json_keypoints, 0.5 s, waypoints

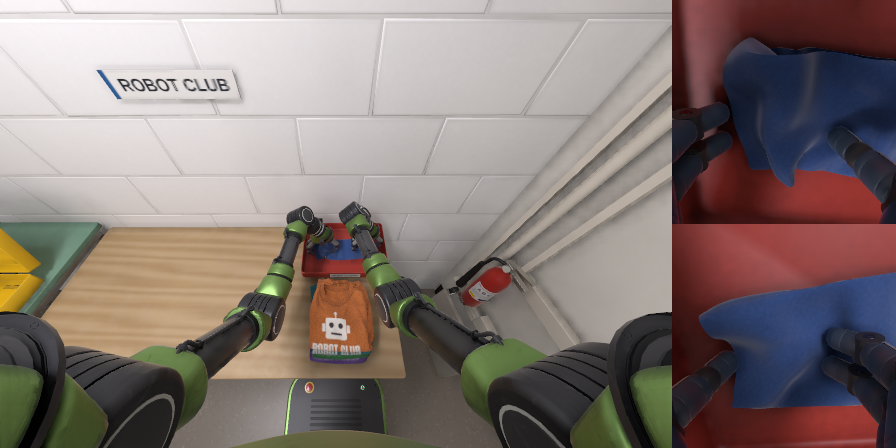R 628 -127 23, 0 0 -100, -3 100 0, 63, tips 0 -43 145, 12 39 146, -12 36 146. L 612 55 22, 0 0 -100, 3 -100 0, 71, tips 0 41 145, 12 -47 146, -12 -46 146. Base. Head 0 52. Camera 110 0 855, 61 0 -79, 0 -100 0
{"right": {"points": [627.1, -127.1, 142.5, 628.9, -168.0, 22.3, 626.2, -85.0, 22.7], "thumb": [0.0, -42.7, 144.8], "index": [11.5, 39.2, 146.3], "middle": [-11.5, 35.9, 146.5]}, "left": {"points": [611.5, 55.3, 142.0, 613.1, 9.8, 22.0, 610.3, 100.8, 22.0], "thumb": [0.0, 41.4, 145.1], "index": [11.5, -47.4, 146.0], "middle": [-11.5, -46.1, 146.0]}, "base": [0.0, 0.0, 0.000], "head": [0.001, 0.908]}

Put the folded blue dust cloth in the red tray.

{"right": {"points": [627.2, -132.8, 140.5, 628.2, -156.4, 20.5, 627.0, -108.6, 20.6], "thumb": [0.0, -21.6, 141.7], "index": [11.5, 23.2, 144.1], "middle": [-11.5, 20.5, 143.3]}, "left": {"points": [611.1, 62.6, 139.9, 612.9, 17.2, 19.8, 610.0, 108.3, 19.9], "thumb": [0.0, 46.2, 145.1], "index": [11.5, -41.3, 147.0], "middle": [-11.5, -41.9, 146.5]}, "base": [0.3, -0.4, 0.000], "head": [0.001, 0.921]}
